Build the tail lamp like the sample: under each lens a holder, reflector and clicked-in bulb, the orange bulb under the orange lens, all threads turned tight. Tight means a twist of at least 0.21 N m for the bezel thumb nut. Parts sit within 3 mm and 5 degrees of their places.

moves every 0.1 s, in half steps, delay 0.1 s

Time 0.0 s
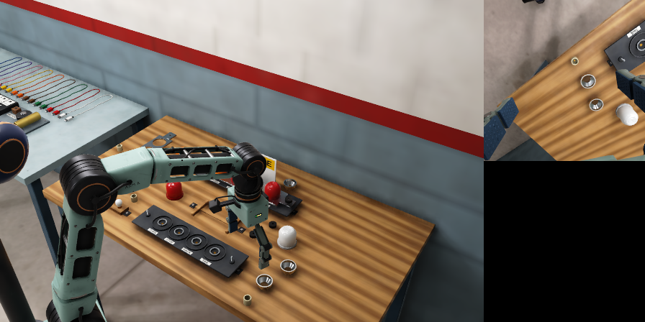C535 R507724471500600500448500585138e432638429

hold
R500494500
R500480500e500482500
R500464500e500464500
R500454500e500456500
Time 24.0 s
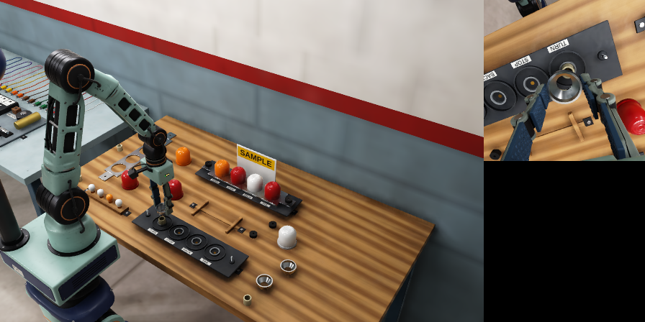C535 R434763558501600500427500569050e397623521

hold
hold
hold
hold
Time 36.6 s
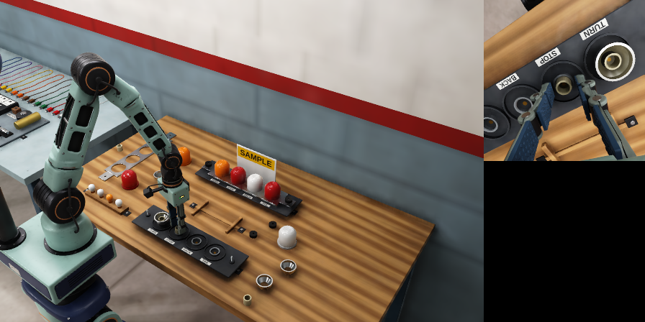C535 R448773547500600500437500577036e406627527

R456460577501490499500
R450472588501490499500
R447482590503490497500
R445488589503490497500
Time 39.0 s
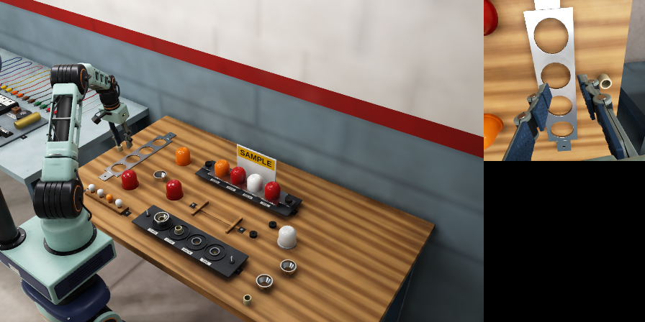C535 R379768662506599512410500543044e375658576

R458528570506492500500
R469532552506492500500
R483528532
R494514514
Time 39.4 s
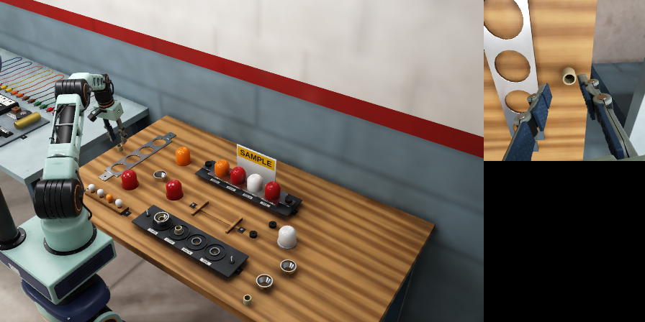C535 R370774677506599515407500536044e371674585

hold
hold
R500514497
R500530494
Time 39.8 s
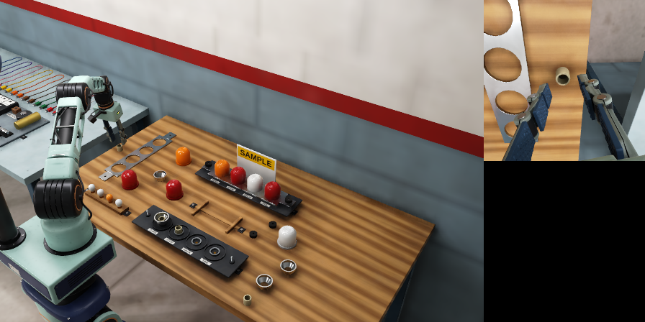C535 R369776679506599516407500536044e371676586

R500534497
R501526501
R501516501
hold
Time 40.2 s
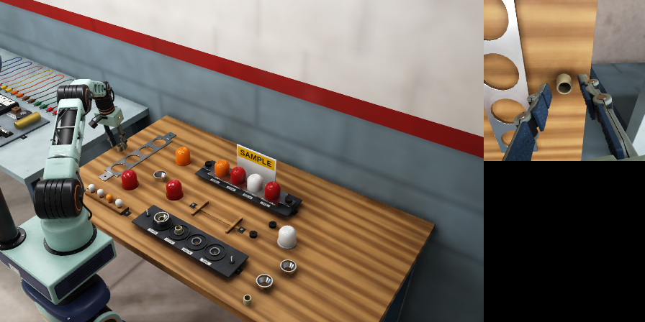C535 R369782679506599516407500536044e371679587

R500502500
R500500500500500500476
hold
hold
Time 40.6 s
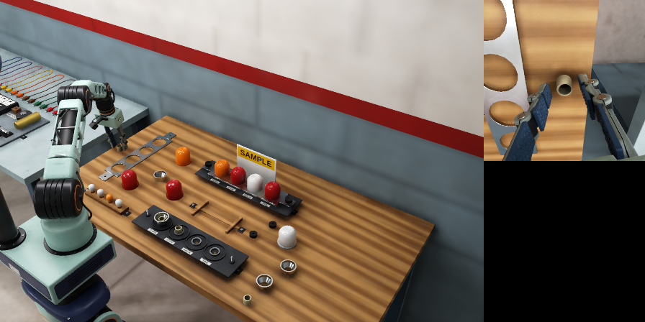C535 R369783679506599516407500536041e371679587

hold
hold
hold
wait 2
R506478492500502500500
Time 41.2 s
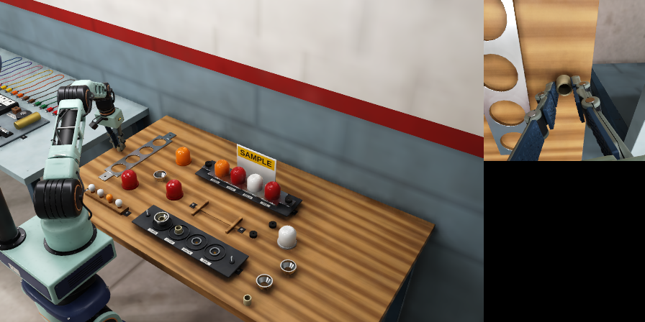C535 R369783679506599516407500536023e371679587

R514456477500504500500
R533446452500508500500
R548454431500512500500
R554464420500514500500
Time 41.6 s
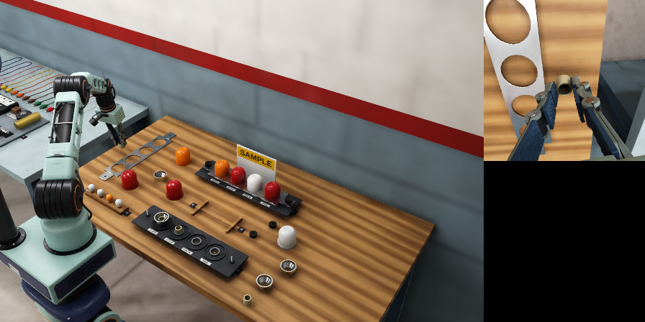C535 R374774671507598517408499540023e372669583

R554470417497514500500
R555474414497512500500
R557478414497512500500
R559480413497514500500
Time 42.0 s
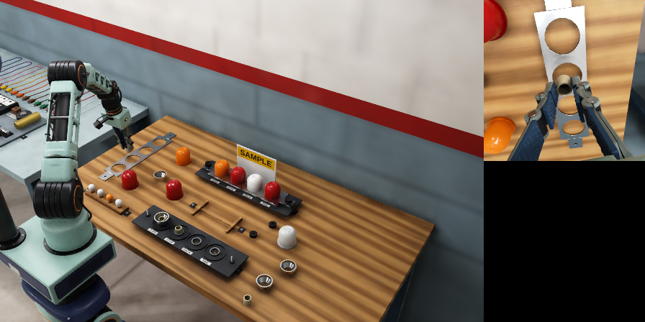C535 R386768653508598516413499549023e376651571

R557482414497514500500
R556484415499512499500
R556484415499512499500
R559486413497514500500
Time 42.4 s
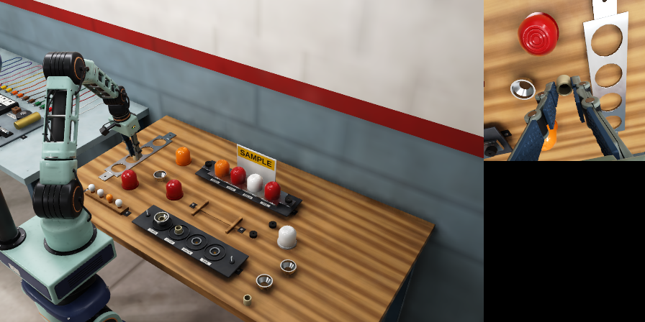C535 R399764634510598515418499557023e380639559

R557488414497514500500
R557488414497514500500
R557488414499514499500
R557490414500512500500
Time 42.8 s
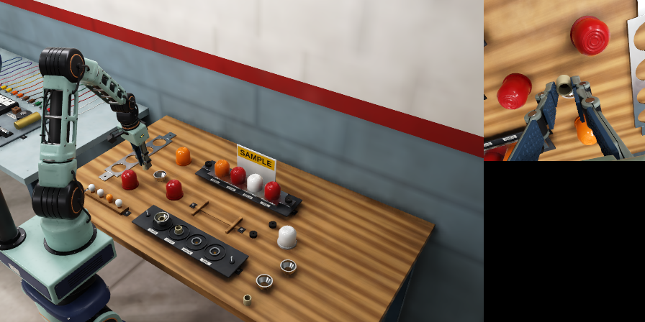C535 R412761614511598514425499566023e384631547

R556492413499512501500
R557494414497514500500
R559494413499514499500
R559496413499512499500
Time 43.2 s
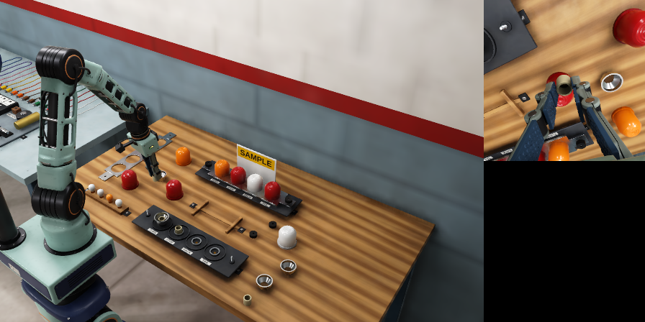C535 R424760595512598513432499573023e388626536

R558498411497512500500
R559500413497514500500
R557500414499514499500
R557502414500514500500
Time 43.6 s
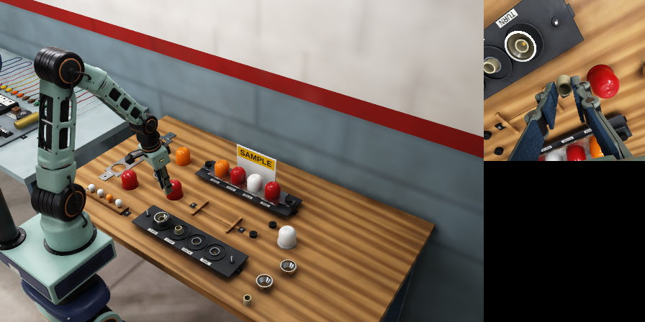C535 R437759576513599511439500579023e391623527

R557504414500514500500
R557508414499512499500
R558512411497512500500
R557518414497514500500
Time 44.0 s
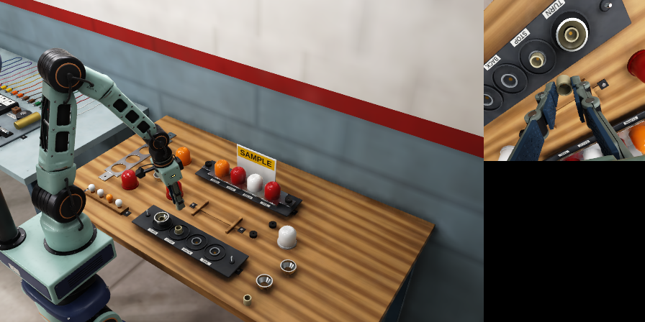C535 R450760556514598510447499585023e394622520

R557526417499514499500
R550534426499512499500
R539540439499510499500
R525540462499508499500
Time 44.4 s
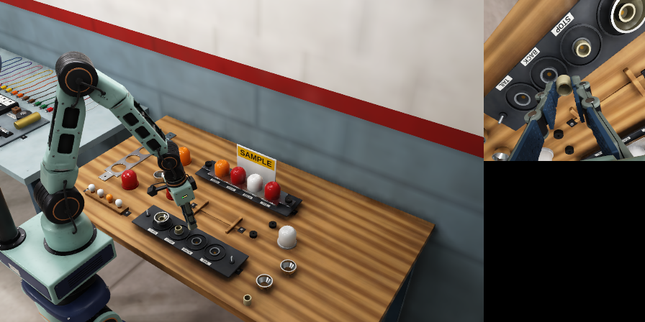C535 R462768538515599508456499590023e406625519

R514536480499506499500
R505522490
R501508499500502500500
hold
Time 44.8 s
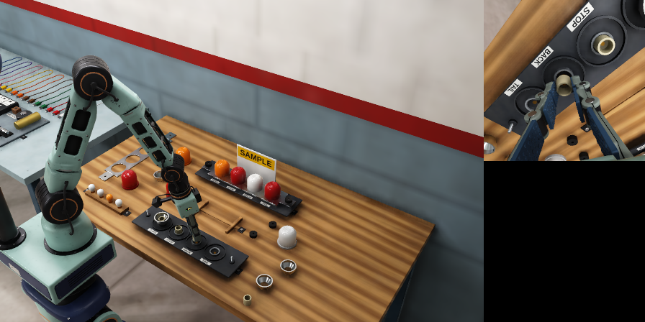C535 R464773535516599507459500591023e412627520

hold
R497504500
R497510500
R499514501
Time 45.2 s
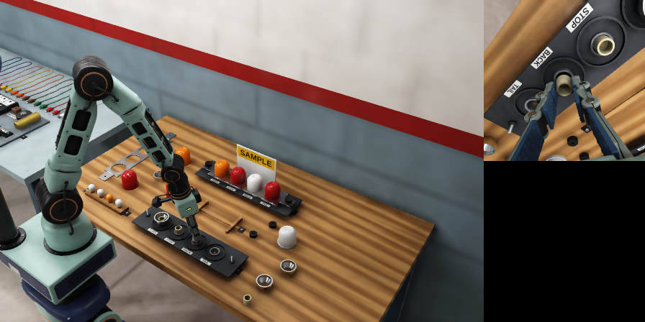C535 R464774535516599507459500591023e413628521

R500516500
R500514500
R500510500
hold
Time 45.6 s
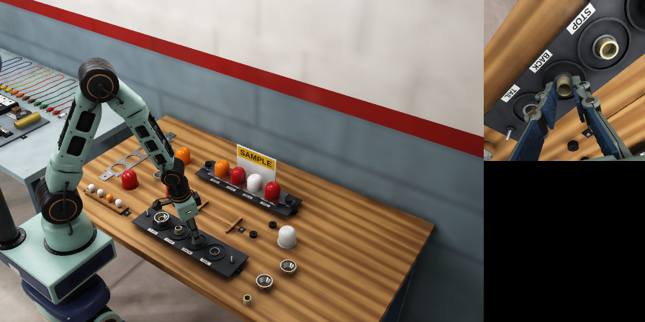C535 R464777535516599507459500591023e415629521

hold
R499500501500500500513
hold
R500500500
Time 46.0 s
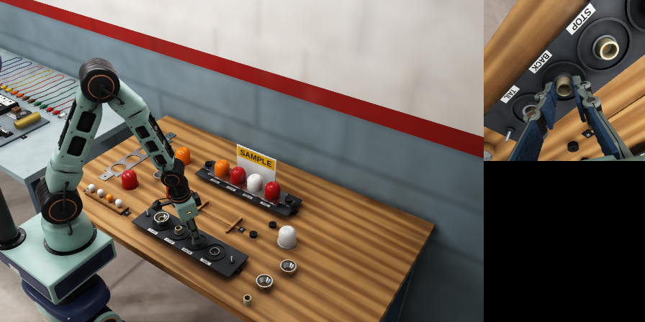C535 R464777535516599507459500591035e416629521

hold
R501496499
R505478493
R512460484499502501508
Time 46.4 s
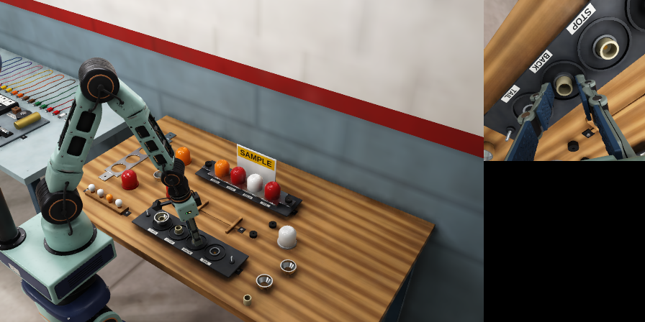C535 R464776535515599507459500591036e415629521

R534460459498506504500
R553472434498510507500
R564484419498510507500e529510485
R561490419497510505500
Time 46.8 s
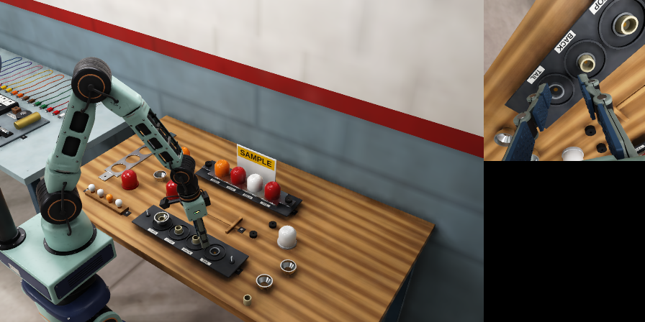C535 R473769524512599505464499593045e413627517

R563492420497510505500
R564496419497510505500
R566502417497512505500
R564504419497512505500
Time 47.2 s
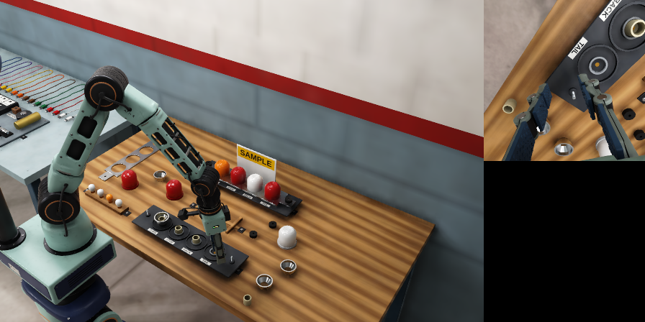C535 R488767504507600503473499596045e425633513

R564508419497510505500
R563514420497510505500
R557522425500510506500
R549528435498508504500
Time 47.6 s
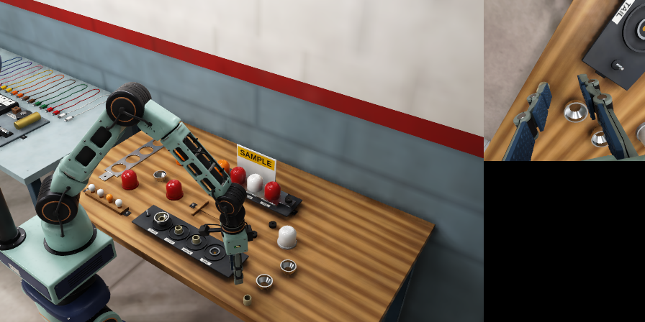C535 R500769488503600501479500598045e435639509

R535534455497506503500
R521536476499506501500
R509522489
R503506497
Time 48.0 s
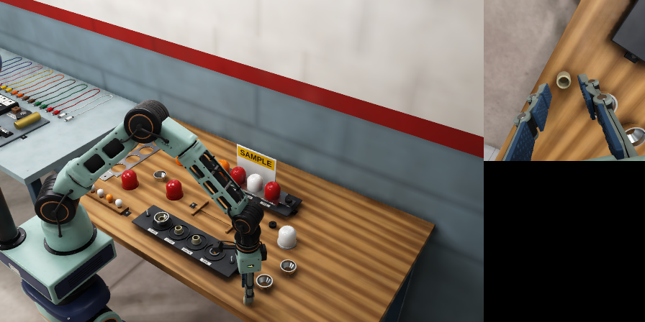C535 R507777480499600500484499599045e446649505

hold
hold
R500514500
R499530501
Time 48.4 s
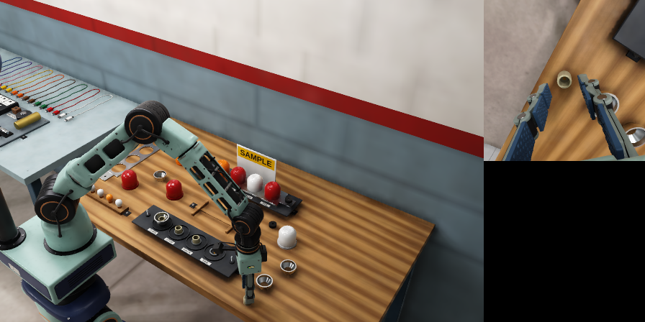C535 R507778480500600500484500599045e446650505

R499532501
R499526501
R500516500
hold
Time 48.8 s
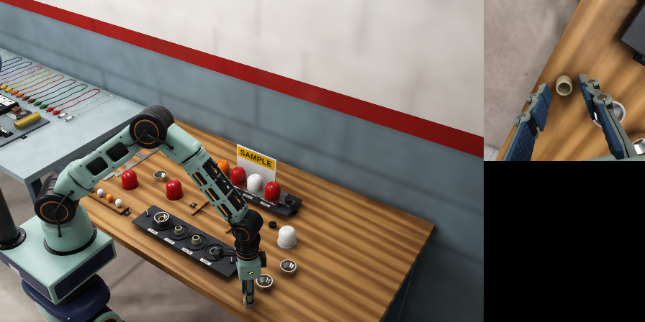C535 R507784480500600500484500599045e449653504

R500500500
R500500500500500500476
R500500500
hold
hold
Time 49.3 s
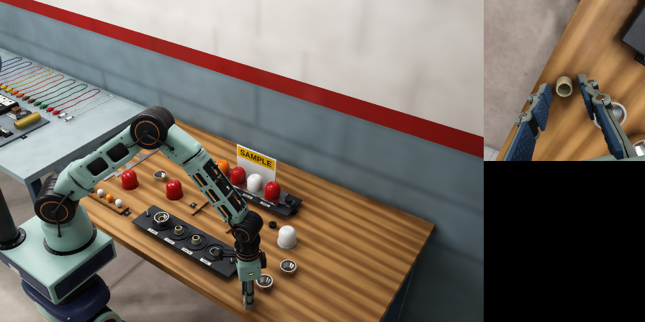C535 R507784480500600500484500599032e449653504

hold
hold
hold
R500500500500500500496
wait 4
R497474505
R492448512
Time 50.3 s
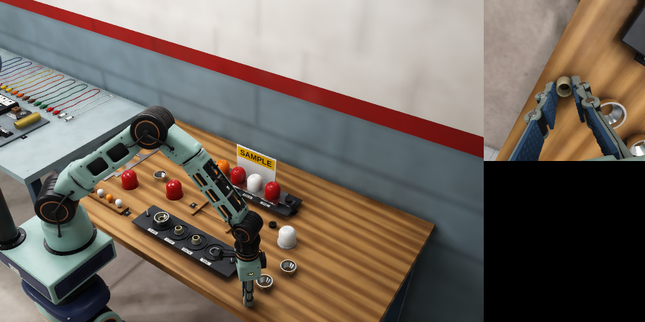C535 R507784480500600500484500599023e449653504

R480434534
R465436557
R456446571
R451458581
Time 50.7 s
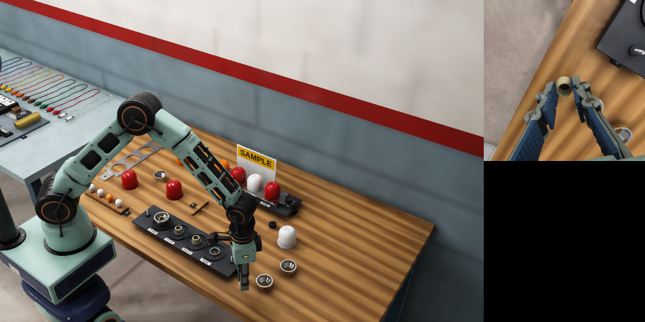C535 R502770489501600500484500599023e437641511

R448472586
R448482586
R450494585
R450504585
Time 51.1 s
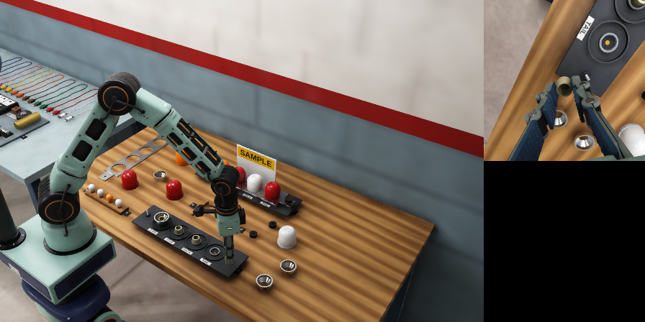C535 R490764508501600500484500599023e425634519

R456522574
R465536557
R480540534
R489538518
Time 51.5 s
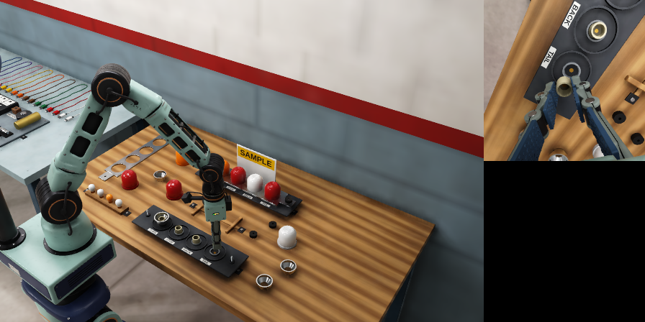C535 R481769523500600500484500599023e424634524

R495522507
hold
hold
R500500500
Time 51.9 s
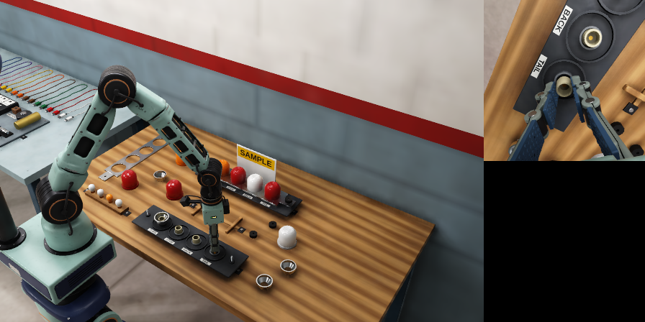C535 R480773524500600500484500599023e425635525

hold
R500504500
R501508499
R501512499
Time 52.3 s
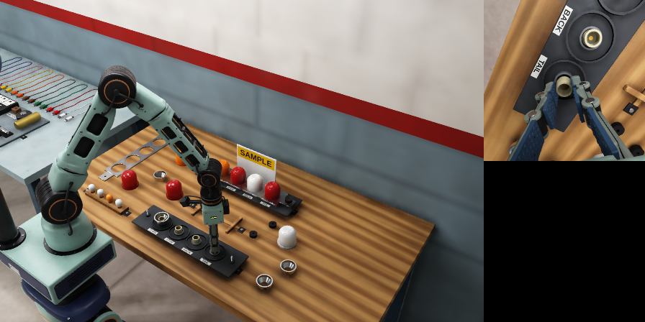C535 R480774524500600500484500599023e426636525

R500514500
R500516500
R500514500
R500508500
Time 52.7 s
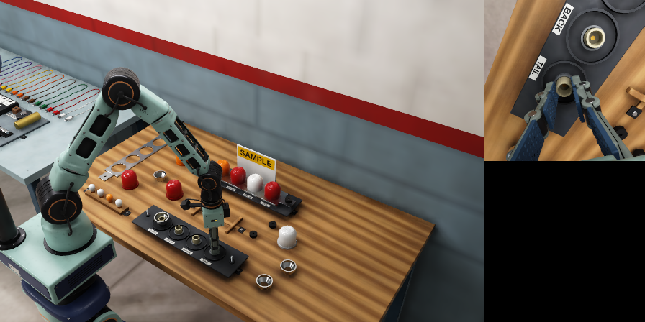C535 R481777524500600500484500599023e427637525

hold
hold
R500504500500500500513
hold
hold
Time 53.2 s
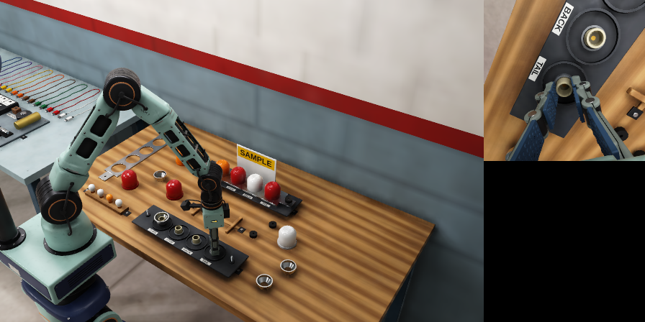C535 R481778524500600500484500599026e428637525

hold
R500486500
R501464499
R515448490500500500536
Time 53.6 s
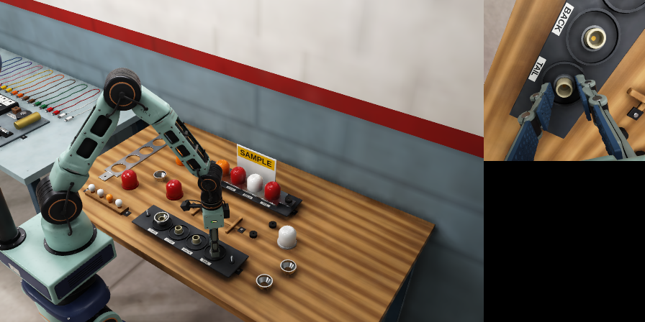C535 R481776524500600500484500599036e426636525

R535444477
R556456461
R569476452
R575496446
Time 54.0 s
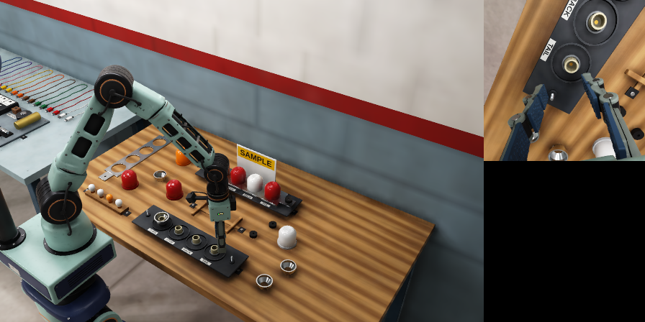C535 R488766519500600500484500599062e425634522

R578510444
R575518446
R574524448
R570528449
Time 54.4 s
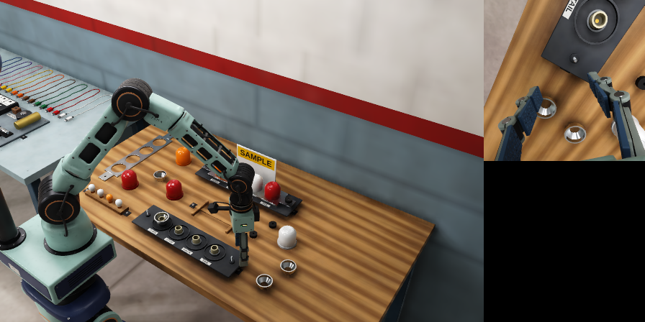C535 R504767507499600500484500599072e437642518

R562532455e550552487
R549534465e542546490
R533534476
R518524487
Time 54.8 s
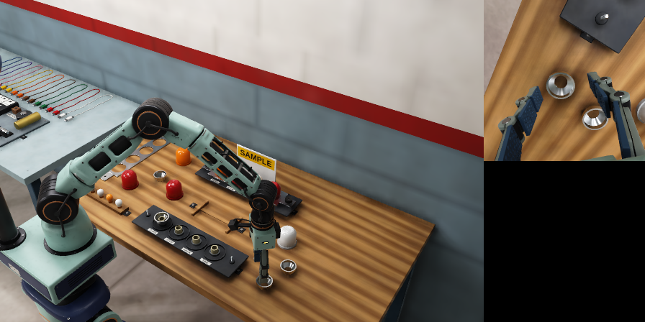C535 R518774497499600500484500599072e448654514

hold
R503502500
hold
R500500500
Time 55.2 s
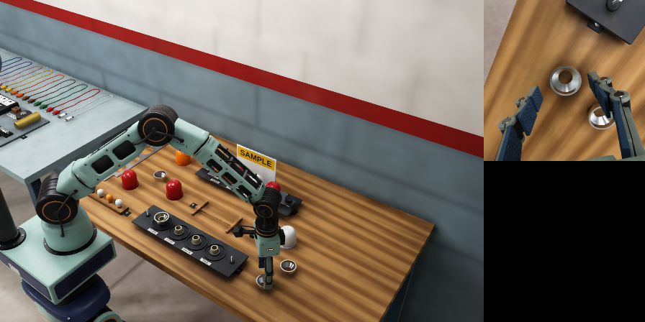C535 R520777495500600500484500599072e451657513

R499508501
R497522503
R497532503
R499532501
